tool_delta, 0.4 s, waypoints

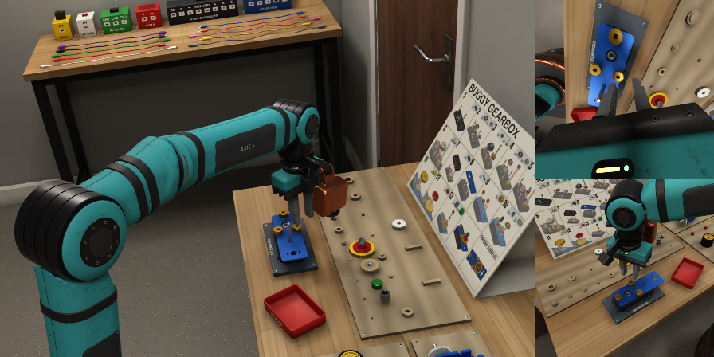R -10 838 1190, 1 100 -1, 78 0 63, 27. Camera 928, -5 53 85, 99 10 0

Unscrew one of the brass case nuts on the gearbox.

R569503513500501590500
